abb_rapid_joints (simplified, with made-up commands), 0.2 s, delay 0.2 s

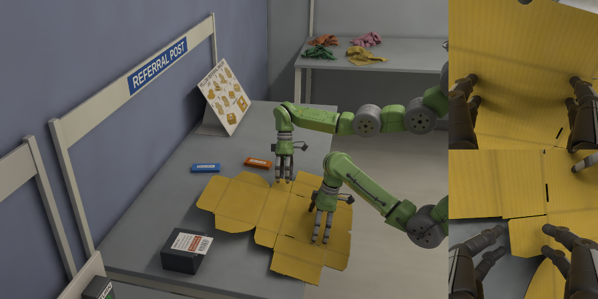R joints 9 32 31 31 159 126 39, 616 -188 848, -7 41 -91, 1 91 41, 55, tips 18 -36 147, 18 36 147, -18 36 147, -18 -36 147. L joints -28 -4 26 91 129 129 81, 465 19 813, 20 0 -98, -18 98 -4, 126, tips 18 75 146, 18 -74 146, -18 -74 146, -18 76 146. Torso joints 697. Base. Camera 394 1183 1763, 28 -83 -49, -96 -29 -6
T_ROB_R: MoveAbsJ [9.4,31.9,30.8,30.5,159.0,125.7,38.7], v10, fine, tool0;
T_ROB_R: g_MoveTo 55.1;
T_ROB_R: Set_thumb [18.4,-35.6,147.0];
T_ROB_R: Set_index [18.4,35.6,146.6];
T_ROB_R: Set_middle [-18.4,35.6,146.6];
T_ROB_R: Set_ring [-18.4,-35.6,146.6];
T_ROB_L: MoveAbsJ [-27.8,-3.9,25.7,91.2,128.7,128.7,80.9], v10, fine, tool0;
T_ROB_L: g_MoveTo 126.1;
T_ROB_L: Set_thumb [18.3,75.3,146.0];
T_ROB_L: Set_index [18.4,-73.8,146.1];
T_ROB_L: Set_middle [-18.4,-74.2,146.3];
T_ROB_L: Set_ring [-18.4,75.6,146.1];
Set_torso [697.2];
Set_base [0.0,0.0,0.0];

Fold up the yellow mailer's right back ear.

T_ROB_R: MoveAbsJ [7.2,32.2,28.6,31.4,161.0,122.5,42.3], v80, fine, tool0;
T_ROB_R: g_MoveTo 55.2;
T_ROB_R: Set_thumb [18.4,-34.9,146.4];
T_ROB_R: Set_index [18.4,35.9,146.7];
T_ROB_R: Set_middle [-18.4,35.9,146.7];
T_ROB_R: Set_ring [-18.4,-35.9,146.7];
T_ROB_L: MoveAbsJ [-28.2,-4.9,23.3,92.5,131.3,123.4,84.7], v50, fine, tool0;
T_ROB_L: g_MoveTo 118.2;
T_ROB_L: Set_thumb [19.1,67.2,148.8];
T_ROB_L: Set_index [18.4,-69.9,148.5];
T_ROB_L: Set_middle [-18.4,-69.1,148.4];
T_ROB_L: Set_ring [-18.4,68.6,148.3];
Set_torso [696.2];
Set_base [0.1,0.0,0.0];
